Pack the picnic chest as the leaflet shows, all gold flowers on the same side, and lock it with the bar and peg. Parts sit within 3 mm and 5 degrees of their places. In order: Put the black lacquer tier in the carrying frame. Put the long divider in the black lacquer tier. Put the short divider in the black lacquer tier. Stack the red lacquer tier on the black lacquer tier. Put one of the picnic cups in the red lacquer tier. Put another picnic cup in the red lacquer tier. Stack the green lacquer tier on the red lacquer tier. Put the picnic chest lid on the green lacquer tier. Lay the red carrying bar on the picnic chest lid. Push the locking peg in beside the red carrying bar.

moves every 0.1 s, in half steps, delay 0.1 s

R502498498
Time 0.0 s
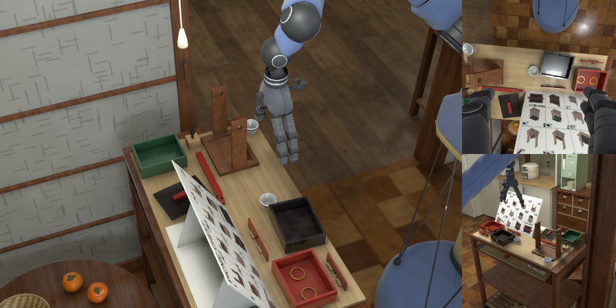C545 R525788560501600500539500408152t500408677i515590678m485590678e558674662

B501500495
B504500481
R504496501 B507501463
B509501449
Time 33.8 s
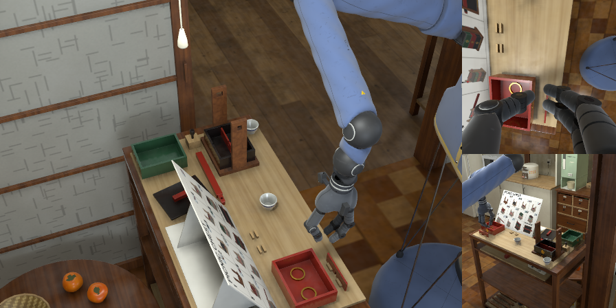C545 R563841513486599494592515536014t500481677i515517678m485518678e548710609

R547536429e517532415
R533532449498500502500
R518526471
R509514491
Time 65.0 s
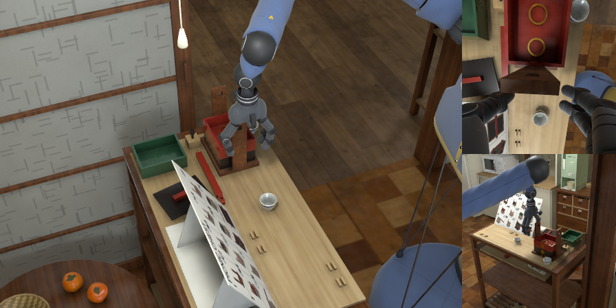C545 R512833591502600501593498536079t500447677i515549678m485548678e550706681

R544518411500500498500t500506499i500491499m500492499
R541526420t500502500i500499500m500499500
R535530429500500498500t500509500i500496500m500496500
R527542448t500501500i500504500m500504500e481530450
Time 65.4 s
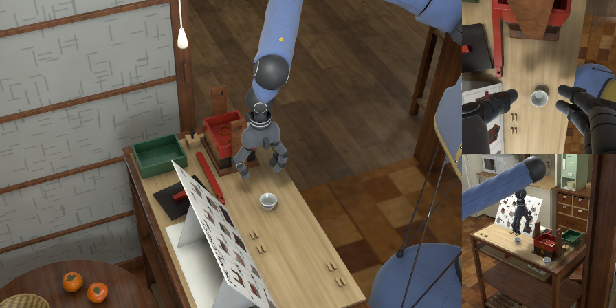C545 R521839573503600502593496536070t500451676i515544678m485543678e545710667

R518548467t500499500i500503500
R510544484
R503534495
R502516498
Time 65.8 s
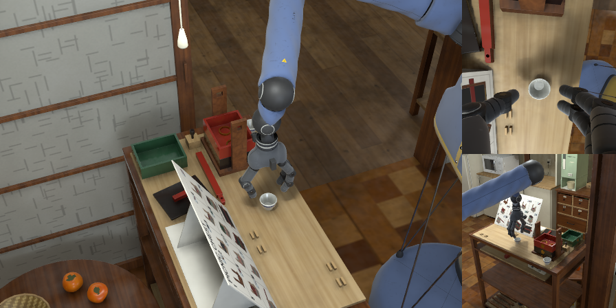C545 R524848567504600502593495536071t500452676i515546678m485546678e543715662

hold
hold
hold
R504514497t500504500i500496500m500496500
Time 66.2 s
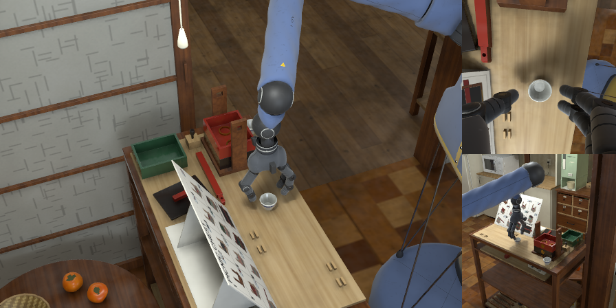C545 R524850567504600501593496536072t500452676i515546678m485546678e542717662

R506530499502500500500t500507500i500494500m500494500
R506532499t500503500i500497500m500498500
R504524497t500502500i500497500m500498500
R504512497t500504500i500495500m500495500
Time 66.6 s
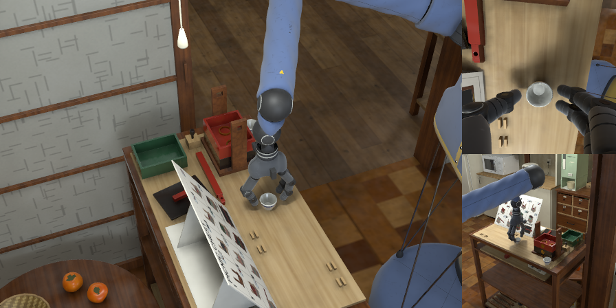C545 R524856567505600502593495536063t500457676i515542678m485542678e541720660

hold
Rt500505500i500495500m500495500
Rt500501500i500498500m500499500
Rt500502500i500497500m500497500
Rt500504500i500495500m500495500
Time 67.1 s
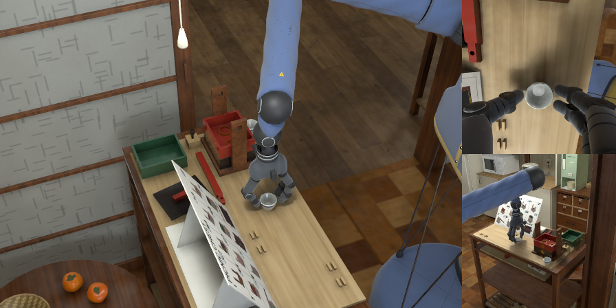C545 R525857567504600502593495536053t500461676i515537678m485537678e540721660

Ri500495500
Rt500504500i500495500m500495500
Rt500499500i500500499m500495500
Rt500502500i500498500m500499500
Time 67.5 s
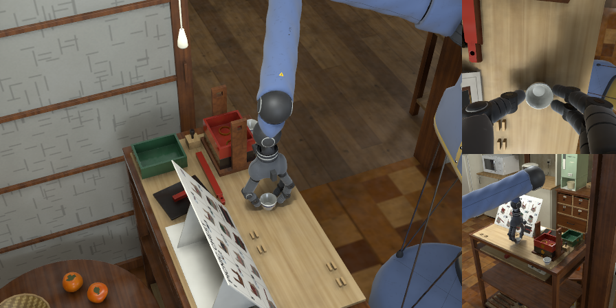C545 R524857567504600502593495536046t500463677i515533678m485531678e540721660

Rt500505499i500496499m500498499
Rt500509498i500494499m500497499
Rm500496499
Rt500508498i500493498m500495499
R502496500
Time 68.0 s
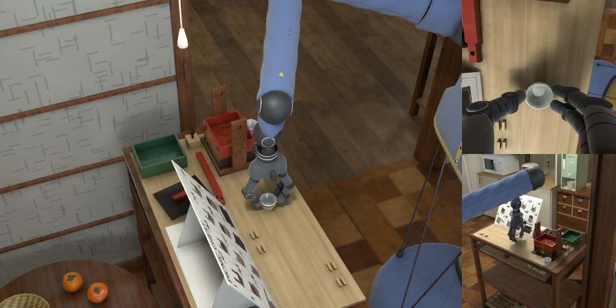C545 R524857567504600502593495536044t500466676i515532678m485532678e540721660

R502484500
R502468498
R502440498e511464507
R504414497e517446510
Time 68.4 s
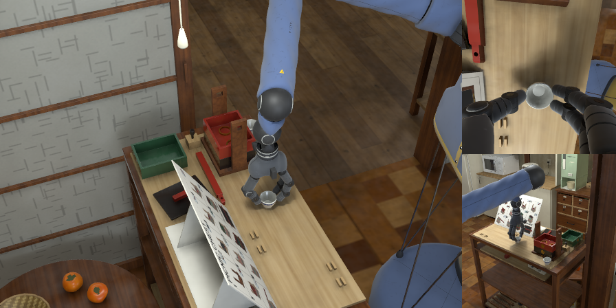C545 R524854567504600502593495536044t500466676i515532678m485531678e541719661

R504398497e522440511
R504396499e524442511
R502396500e524446511
R499400504e526446511
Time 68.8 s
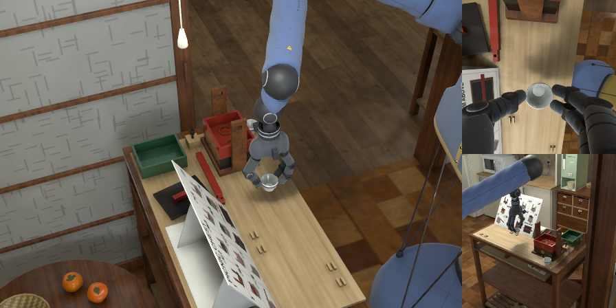C545 R525834567504600502593496536044t500466676i515532678m485531678e546706664

R494410513
R489416524
R481430541
R474444558e533454536
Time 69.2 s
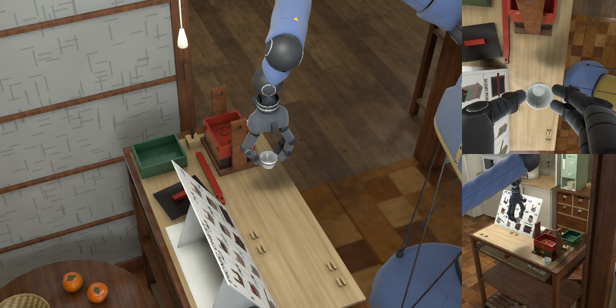C545 R523814570504600502593496536044t500466676i515532678m485531678e552695668

R467460571e539446537
R463468580e531466546
R459474584e522488554
R458476589e520496554
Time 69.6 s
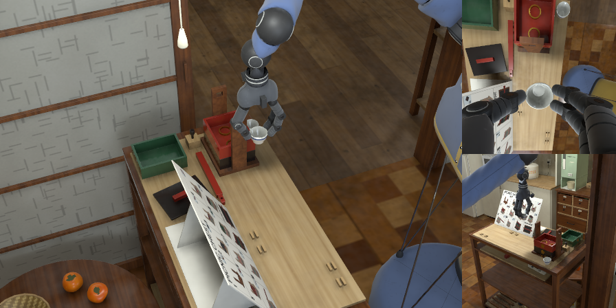C545 R515804585504600502593495536044t500466676i515532678m485531678e560685678

R458476589e521498552
R459478586e518498546
R457476587e518498542
R457476587e518498540
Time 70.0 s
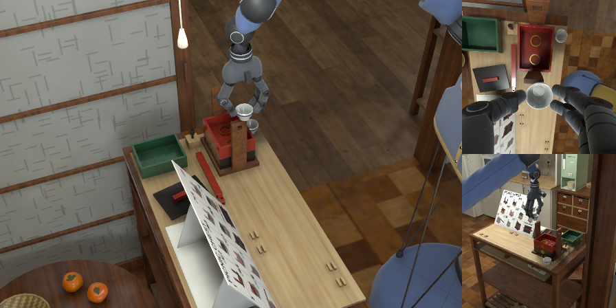C545 R504799608505600501593495536044t500466676i515532678m485531678e566683693

R458480589e517500536
R459484584e514502530
R467500569
R477516552
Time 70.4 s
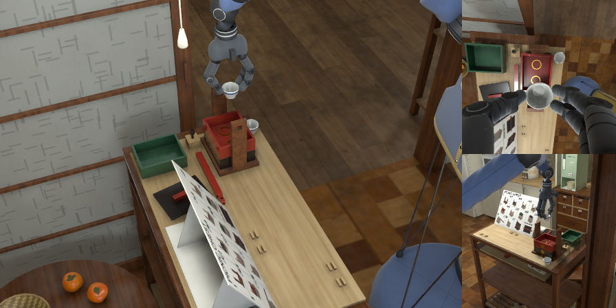C545 R496796625505600501593495536044t500466676i515532678m485531678e569683699

R488526528
R497528508
R502516500
hold
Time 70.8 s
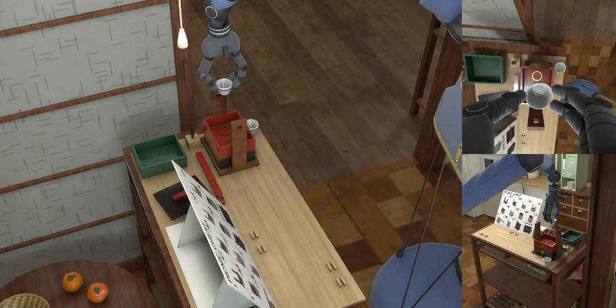C545 R492802633505600502593495536044t500466676i515532678m485531678e568687702

hold
hold
hold
R501506496500498500500
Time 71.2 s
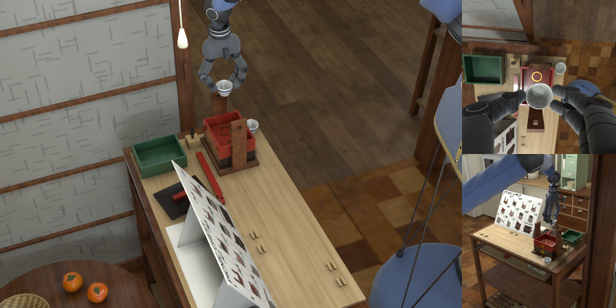C545 R492802633505600502593495536044t500466676i515532678m485531678e568687702

R501514494
R501532496
R502548498
R502566498e478536501
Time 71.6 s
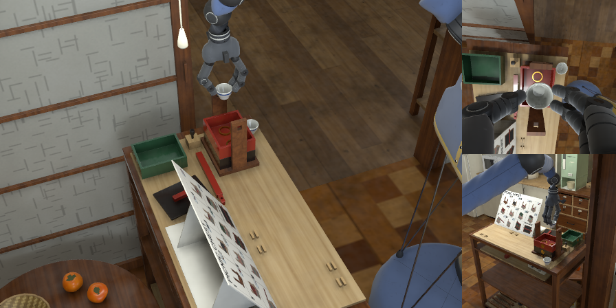C545 R492806632505600502593495537044t500466676i515532678m485531678e567689702

R502576498e476540501
R504580497e476546503
R504576497e473562512
R502562498e474570518
